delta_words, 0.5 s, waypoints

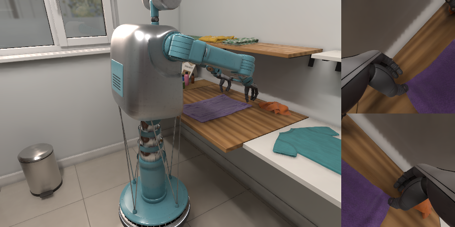R 499 495 1292, 5 100 3, 84 -5 55, 28, tips 15 25 124, 21 69 126, 4 68 125. L 384 495 1491, 5 100 3, -91 6 -41, 29, tips 15 -25 124, 21 -69 126, 4 -68 125. Base. Camera 1328, -1 41 91, 100 2 0

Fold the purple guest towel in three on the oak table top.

R left 3 down 36 near 1 tipnear 3 ccw 1 tipleft 5 open 1t500500500i500500500m500501500 L left 1 down 36 near 3 tipnear 3 cw 2 tipleft 5 close 1t500500500i500500500m500500500 B500500500
